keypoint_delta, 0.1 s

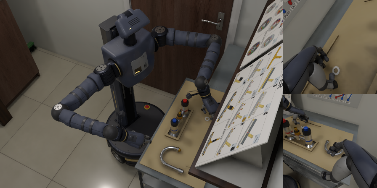R -91 1415 856, 19 86 46, 93 -1 -37, 54, tips 15 12 124, 24 81 125, 7 81 125, -10 40 66, -22 39 59. L 288 1517 1042, 1 100 0, -55 1 84, 23, tips 17 -20 106, 17 -73 108, 6 -43 74, -10 -40 66, -21 -39 60. Base. Camera 1556, -5 77 63, 100 7 0

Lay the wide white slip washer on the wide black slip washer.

R500500500496500502505500498t500500500i500500500m500500500r500500499l500500500 L500510501496500506502501499t499501501m500500500r500500500l500500500 B500500500
